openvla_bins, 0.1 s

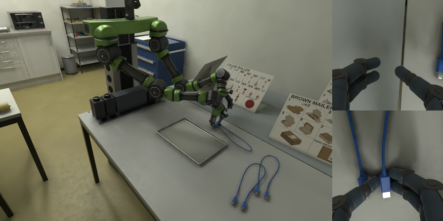R 335 96 1303, 0 85 53, -84 29 -46, 13, tips 0 -19 145, 12 11 147, -12 11 147. L 433 -17 1361, 41 89 22, -76 46 -46, 22, tips 0 20 146, 12 -19 146, -12 -19 146. Base. Camera 1479, 3 -86 -51

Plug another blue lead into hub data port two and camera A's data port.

128 128 128 128 128 128 0 128 133 126 128 123 126 128 125 126 128 128 128 128 128 128 44 128 128 128 128 128 128 128 128 128 128 128 128
